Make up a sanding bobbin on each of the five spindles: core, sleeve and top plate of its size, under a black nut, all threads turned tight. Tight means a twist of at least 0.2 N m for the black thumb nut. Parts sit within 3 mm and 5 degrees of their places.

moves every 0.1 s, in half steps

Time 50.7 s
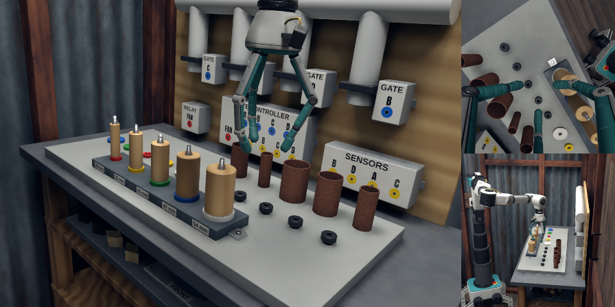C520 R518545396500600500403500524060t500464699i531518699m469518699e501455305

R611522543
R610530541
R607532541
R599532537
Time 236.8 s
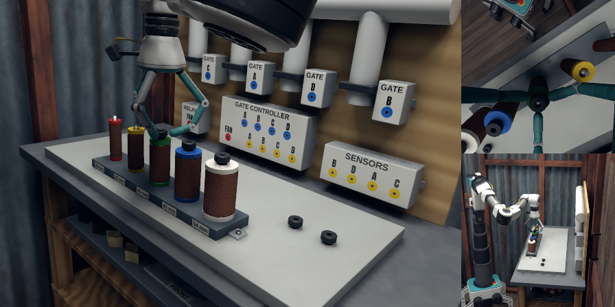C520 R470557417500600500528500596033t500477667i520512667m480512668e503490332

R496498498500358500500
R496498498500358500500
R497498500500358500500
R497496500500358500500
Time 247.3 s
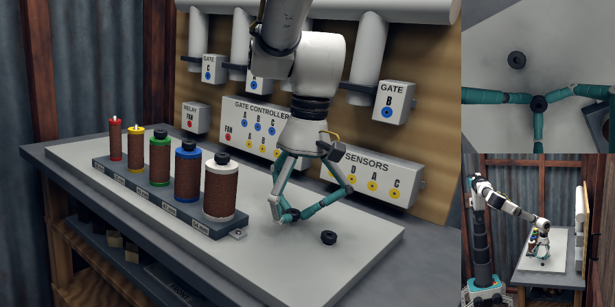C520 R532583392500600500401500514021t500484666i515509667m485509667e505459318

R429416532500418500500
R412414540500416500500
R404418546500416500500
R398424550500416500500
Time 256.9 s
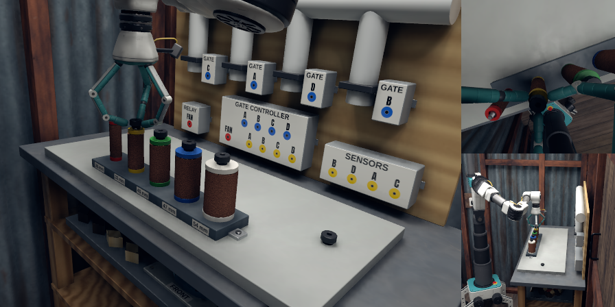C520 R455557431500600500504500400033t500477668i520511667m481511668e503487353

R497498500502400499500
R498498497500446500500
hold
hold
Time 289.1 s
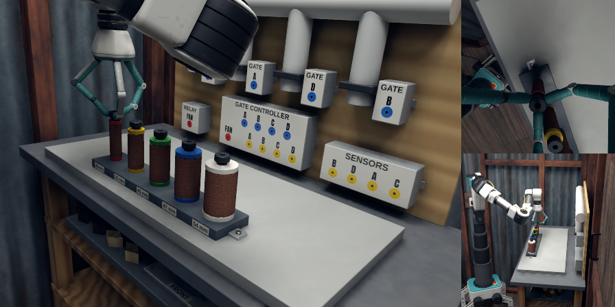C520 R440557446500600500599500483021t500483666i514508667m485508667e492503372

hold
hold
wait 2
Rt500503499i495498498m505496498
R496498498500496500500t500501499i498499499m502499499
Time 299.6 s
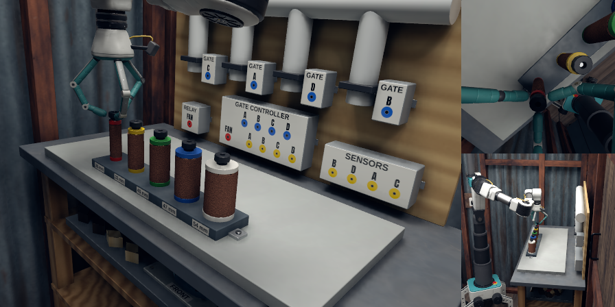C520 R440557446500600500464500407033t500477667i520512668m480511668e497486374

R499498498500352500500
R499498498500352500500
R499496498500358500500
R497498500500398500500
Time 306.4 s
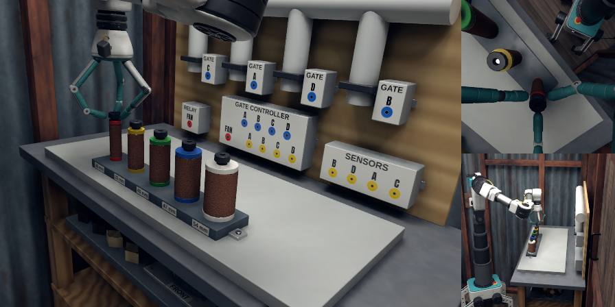C520 R440557445500600500405500532032t500477668i520511668m480511667e496490374

R497498500500364500500
R497498500500402500500
R499496498500446500500
hold
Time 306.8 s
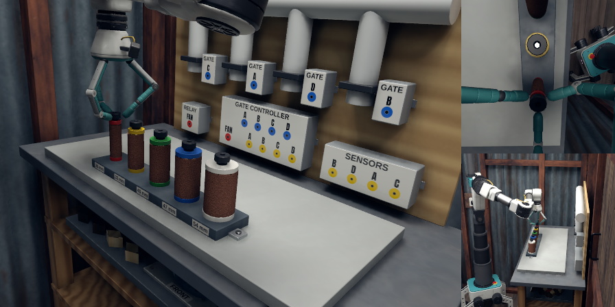C520 R440557446500600500404500471032t500477668i520511668m480511667e497488374

hold
hold
R497498500
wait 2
R497500500
hold
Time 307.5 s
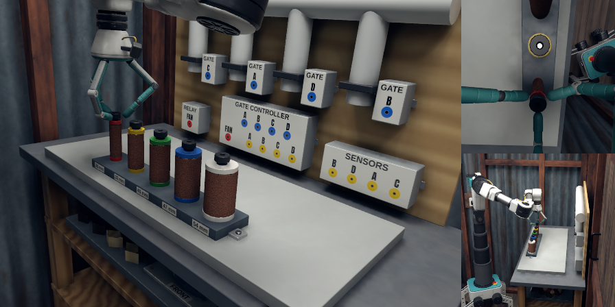C520 R440557446500600500405500469032t500477668i520511668m480511667e497488374

hold
hold
Rt500503500i497499500m502499500
R497496500500502500500t500505500i496497500m504498500
R497494500500506500500t500505500i496497500
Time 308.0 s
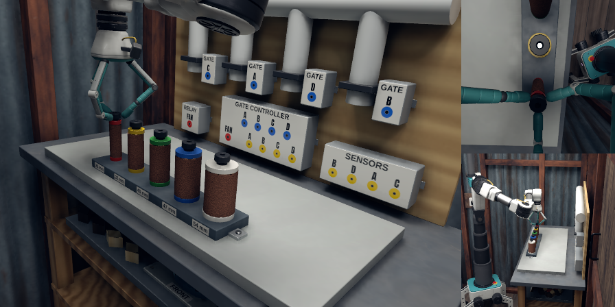C520 R440557446500600500405500469026t500481668i517510668m483510667e497488374

R497494500500512500500t500505500i496497500m504498500
R496494498500528500500t500500499i499500500m504498501
R496496498499548498500t500501499i498499499m500499500
R496496498499582498500t500509494i489494493m509494494e500502497
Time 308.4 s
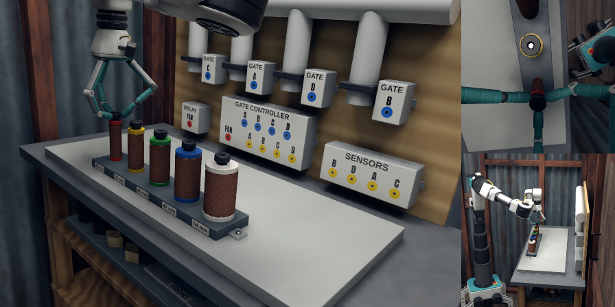C520 R440557446500600500402500482023t500482668i516509668m485509668e497489374

R499498498499610498500t500517490i482490488m516490488
R497496500502632499500t500517490i482490489m517490488
R497496500502638499500t500515491
R497496500502642499500t500515491i482489488m518488488
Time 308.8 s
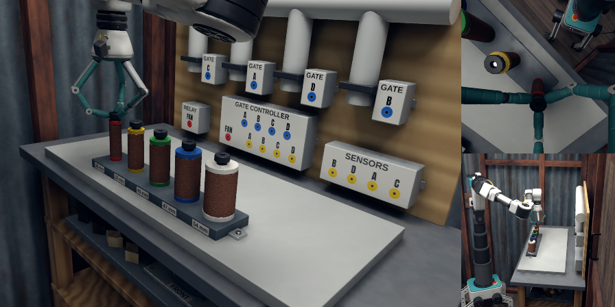C520 R440557446500600500412500548020t500484666i514508666m486509666e496491374

R497496500500642500500t500517490i479488487m520487487
R497496500500642500500t500520488i477487485m522486484
R497496500500642500500t500520487i476486484m523485483e498512494
R497496500500642500500
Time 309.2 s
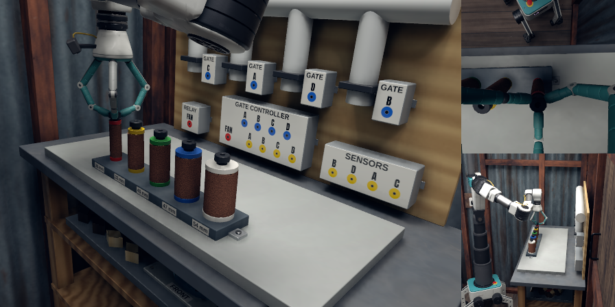C520 R440557446500600500484500599020t500484666i514508666m486509666e495494373

R499496498500640500500
R499496498500632500500t500518489i478487486m521486485
R500496497500620500500t500515492i482489489m518488488
R500496497498610501500t500514493i483490490m516489489
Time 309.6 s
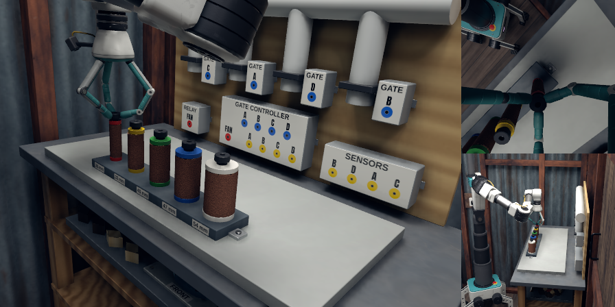C520 R440557446500600501555500584020t500484666i515508667m486509666e494497372

R500496497498600501500
R502496496497594500500t500516491i480489488m518487487
R501496494499588498500t500519489i477489486m520486485e501506494
R499496496500584500500t500521487i474488483m522484483
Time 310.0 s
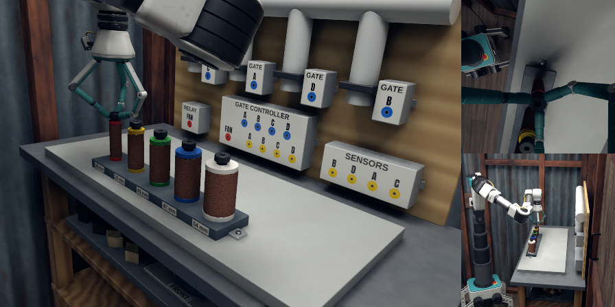C520 R441557445500600500590500544020t500484666i516506667m488510666e493499372

R499496496500580500500i473489483m521483483
R499496496498576501500
R498496497498574501500i471491483m519481483
R498496497498574501500
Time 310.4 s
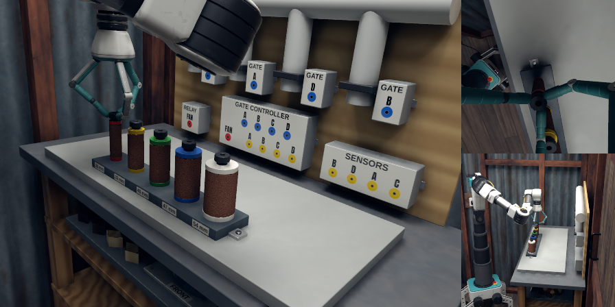C520 R440557445500600500600500502021t500484666i518505667m490512666e493501371

R498496497500574500500i470492483m518480483
R498496497500572500500
R496496495498566501500i469495482m516476482
R496496495498548501500i469497483
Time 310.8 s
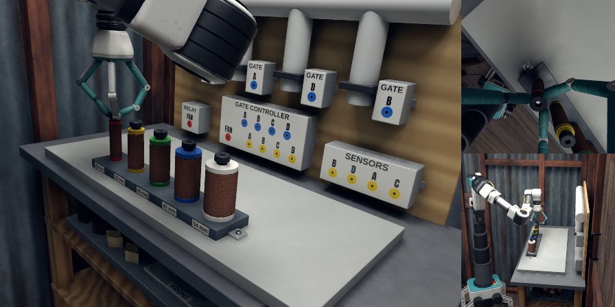C520 R440557445500600500593500464022t500484666i518502666m492515666e492503371

Rt500520488m513473483
Ri468500484
R498496494t500519488i469501484m512471482
hold
Rt500519489i469503485m511470482
Rt500510495i484498493m507485492
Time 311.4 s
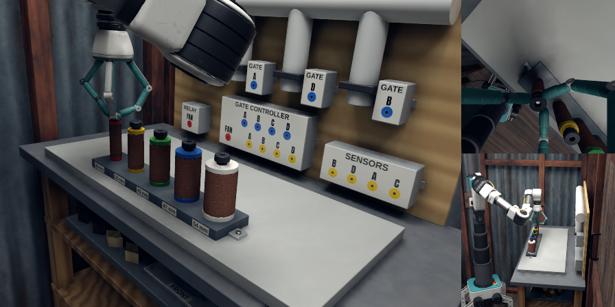C520 R440557445500600500591500458021t500484666i518502666m492515666e491504372

R498494494t500501500i500499500m501500500
R496486495501500502500t500499500i501499500m499501500
R496476495500496500500t500499499i501500500m498501500
R498458497500488500500t500499499i501501499m497502500e511474505
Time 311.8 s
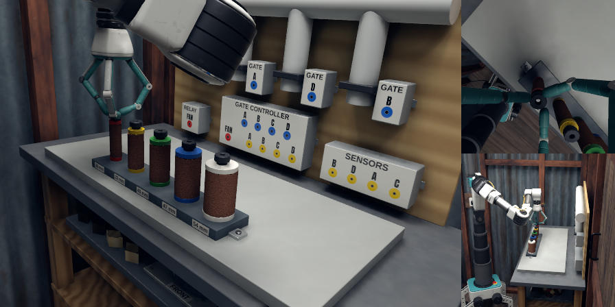C520 R440556445500600500591500458025t500482667i520502667m492515666e491504371

R498434497500480500500t500498499i502501499m497502500e518450511
R492408496500472500500t500492501i505507501m489502501e529416519
R483384487500466500500i504509501m489499501e537388517
R479386481500464500500i502508501m490497501e533382515
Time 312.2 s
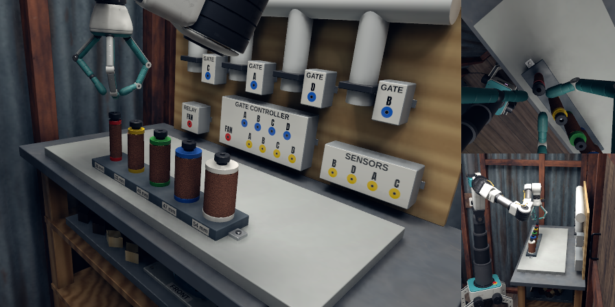C520 R440543444500600500596500471037t500475667i523508667m482517667e495492375

R479404478500470500500e526398508
R483436480498480501500i499502500m498498500e519430499
R489462488
R492482493498496501500
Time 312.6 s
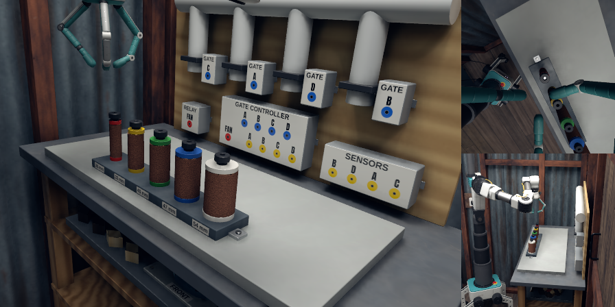C520 R437530441500600500599500484040t500474667i523513667m477514668e498478376

hold
R496496498500498500500
hold
hold
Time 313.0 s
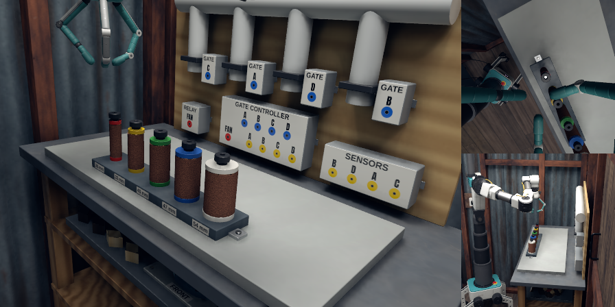C520 R437529441500600500599500485040t500474667i523513667m477514668e498478377

hold
hold
hold
hold
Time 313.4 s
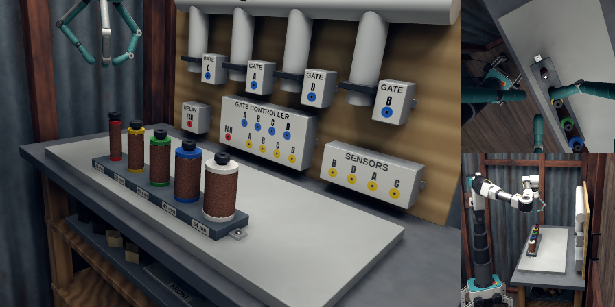C520 R437529441500600500599500485040t500474667i523513667m477514668e498478377

hold
hold
hold
hold
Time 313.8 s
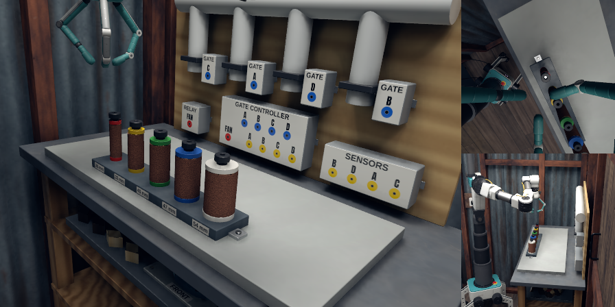C520 R437529441500600500599500485040t500474667i523513667m477514668e498478377

done
